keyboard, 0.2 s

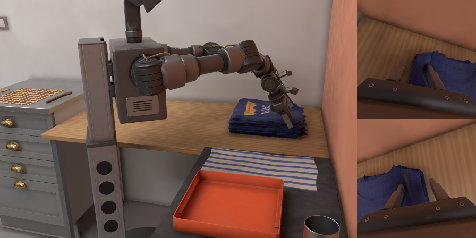R 480 551 1494, 48 88 -4, -29 12 -95, 66. L 556 546 1738, 58 78 -23, -29 -7 -95, 53. Base. Camera 628, -1 33 94, 100 4 0

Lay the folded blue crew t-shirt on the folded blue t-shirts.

R> x1 L> d3 w3 l1 x5
